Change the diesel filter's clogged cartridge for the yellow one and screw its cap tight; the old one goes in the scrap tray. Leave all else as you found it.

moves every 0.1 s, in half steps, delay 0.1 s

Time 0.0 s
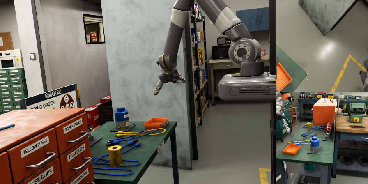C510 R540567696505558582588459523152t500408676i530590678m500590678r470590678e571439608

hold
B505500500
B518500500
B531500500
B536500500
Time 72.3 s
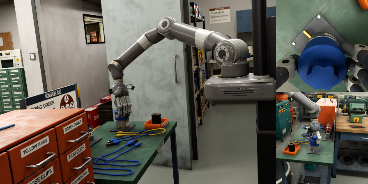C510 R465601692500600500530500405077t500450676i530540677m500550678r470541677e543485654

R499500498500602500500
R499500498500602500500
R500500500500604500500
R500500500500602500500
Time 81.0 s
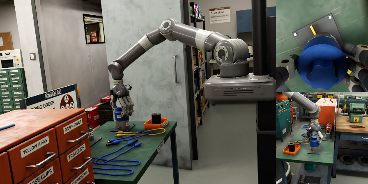C510 R464602692500600500568500426079t500450676i530543677m500552678r470543677e545487657

R504498498500522500500t500530494i500488499m500478498r500488499
R504498498500562500500
R503498496500592500500
R501500497500602500500i500489498
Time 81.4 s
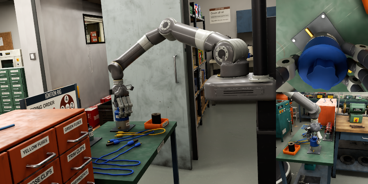C510 R465602692500600500542500409078t500450675i530541678m500551678r470542678e544486656

R501500497500604500500
R501500497500604500500
R501500497500604500500
R501500497500604500500
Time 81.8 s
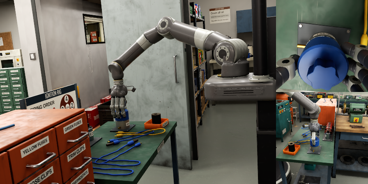C510 R465602692500600500455500411078t500450675i530541678m500551678r470542678e541484651

R499500498500602500500
R499498498502602499500
R499498498500602500500
R497500499500602500500e488496484
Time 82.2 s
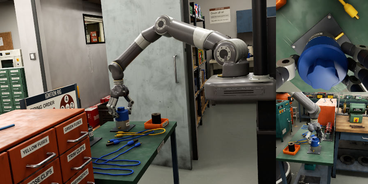C510 R465602691500600500408500460078t500450675i530541678m500551678r470542678e538482648

R497500499500602500500
R498498501500602500500
R498500501500602500500
R498500501500604500500
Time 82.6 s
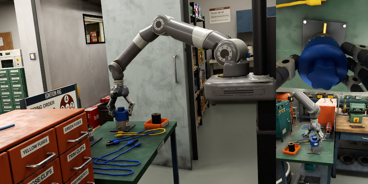C510 R465602691500600500407500538078t500450675i530541678m500551678r470542678e535481644

R498498501500604500500
R499500503500602500500
R499500503500602500500
R499500503500602500500
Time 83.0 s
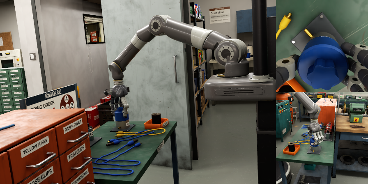C510 R465603691499600500462500593078t500450675i530541678m500551678r470542678e531481638

R499500503500602500500
R502500504500602500500
R502500504500602500500
R502500504500602500500
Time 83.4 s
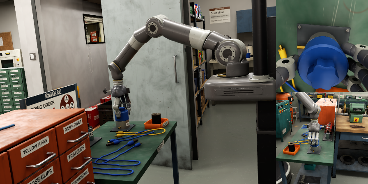C510 R464603691500600500540500592078t500450675i530541678m500551678r470542678e526482633

R504500503500602500500
R504500503500604500500
R504500503500604500500
R503500501500602500500e487510482
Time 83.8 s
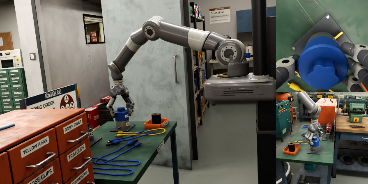C510 R464603691500600500597500526078t500450675i530541678m500551678r470542678e520485625

R504500500500602500500
R504500500500602500500
R504500500500602500500
R504500500501602502500
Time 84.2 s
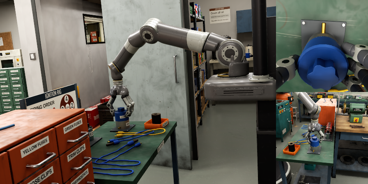C510 R464603692500600500591500459078t500450675i530541678m500551678r470542678e518488622

R504500498500584500500
R504498498500544500500
hold
hold
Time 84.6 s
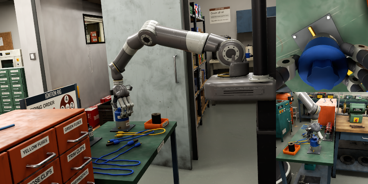C510 R465603692500600500563500423077t500451675i530539677m500551678r470542678e515490618

Rt500524496i500494499m500483498r500491498
Rt500509500i500498500m500494500r500496500
Rt500499500i500501500m500501500r500501500
Rt500498500i500502500m500502500r500502500
Rt500498500i500503500m500503500r500503500
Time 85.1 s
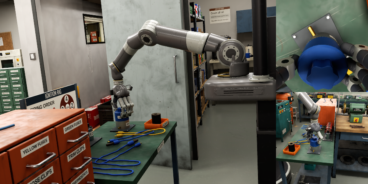C510 R465603692500600500563500422080t500448676i530540678m500552678r470543678e515490618

Rt500497500i500504500m500504500r500504500
Rt500490500i500518500m500511500r500514500
Rt500489500m500508500r500513500
Rt500494500i500512500m500503500r500510500
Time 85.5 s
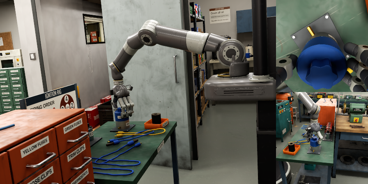C510 R465603691500600500561500421094t500442676i530552678m500559679r470552678e515490618

Rt500499500i500504500m500498500
R500498500
R500476500
R500448500
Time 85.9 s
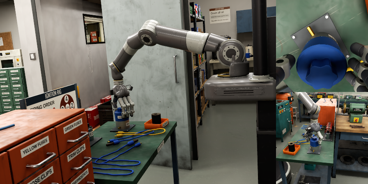C510 R465602691500600500561500421098t500439676i530559678m500559679r470558678e515490618

R500428500503498501500
R501422497506496504500
R504428494515490508500
R513438489524482513500
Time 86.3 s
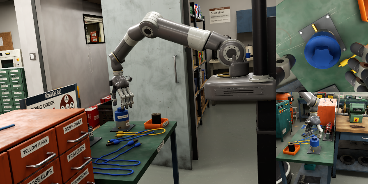C510 R465586691497600504563505423097t500439676i530559678m500559679r470558678e518481614

R524450480529478515500
R534460473531478514500
R542470467533480513500
R544480463534482510500
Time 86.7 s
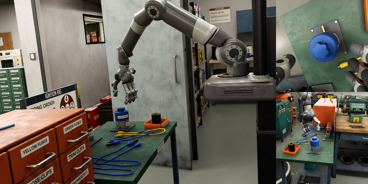C510 R470576687483595525573529438097t500439676i530559678m500559679r470558678e526462600

R544488463536482510500
R542496467536482510500
R540498472535482508500
R533498477534482506500
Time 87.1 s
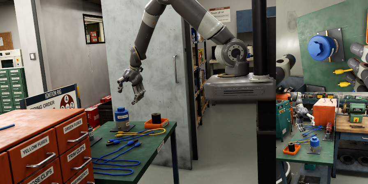C510 R480574679471584546577549459097t500439676i530559678m500559679r470558678e538447590

R520498486522490505500
hold
R497500499502500499500
hold
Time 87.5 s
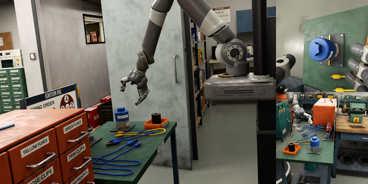C510 R483573677465576554578556471097t500439676i530559678m500559679r470558678e546442593

R500500500
hold
hold
hold
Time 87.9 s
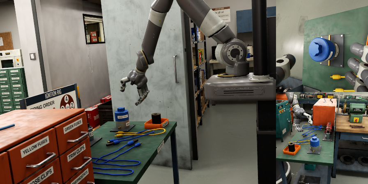C510 R483573677466576555578556471097t500439676i530559678m500559679r470558678e545442592

hold
hold
hold
hold
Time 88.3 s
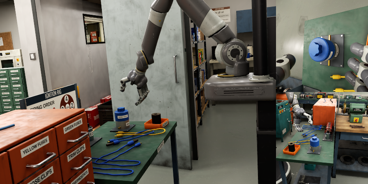C510 R483573677466576555578556471097t500439676i530559678m500559679r470558678e545442592

hold
hold
hold
hold
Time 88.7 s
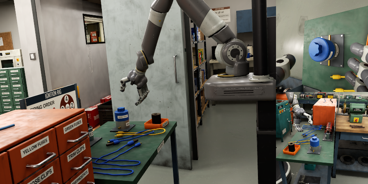C510 R483573677466576555578556471097t500439676i530559678m500559679r470558678e545442592

done
